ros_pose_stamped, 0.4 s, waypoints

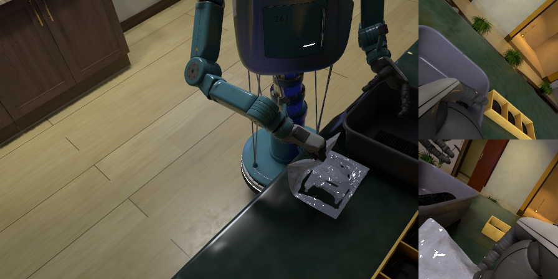R 545 18 864, -3 36 -93, 65 71 25, 0, tips 15 36 125, 18 49 125, 6 45 63. L 464 196 991, 84 -53 -15, -43 -80 43, 96, tips 15 12 123, 21 -106 124, 4 -106 125. Camera 1229 -172 1696, -69 -11 -72, -2 99 -14
right_pose: {position: {x: 0.5452, y: 0.0178, z: 0.8638}, orientation: {x: -0.341, y: -0.922, z: -0.165, w: 0.077}}
right_gripper: {position: 0.0000}
right_thumb: {thumb_x: 0.0151, thumb_y: 0.0358, thumb_z: 0.1250}
right_index: {index_x: 0.0179, index_y: 0.0489, index_z: 0.1249}
right_middle: {middle_x: 0.0062, middle_y: 0.0448, middle_z: 0.0628}
left_pose: {position: {x: 0.4636, y: 0.1957, z: 0.9906}, orientation: {x: 0.758, y: -0.044, z: 0.570, w: 0.315}}
left_gripper: {position: 0.0960}
left_thumb: {thumb_x: 0.0152, thumb_y: 0.0119, thumb_z: 0.1231}
left_index: {index_x: 0.0212, index_y: -0.1056, index_z: 0.1243}
left_middle: {middle_x: 0.0041, middle_y: -0.1061, middle_z: 0.1253}

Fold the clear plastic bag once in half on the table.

right_pose: {position: {x: 0.5753, y: 0.0538, z: 0.8159}, orientation: {x: -0.333, y: -0.925, z: -0.166, w: 0.075}}
right_thumb: {thumb_x: 0.0168, thumb_y: 0.0545, thumb_z: 0.1185}
right_index: {index_x: 0.0201, index_y: 0.0315, index_z: 0.1167}
right_middle: {middle_x: 0.0062, middle_y: 0.0449, middle_z: 0.0627}
left_pose: {position: {x: 0.4640, y: 0.1963, z: 0.9902}, orientation: {x: 0.758, y: -0.044, z: 0.570, w: 0.316}}
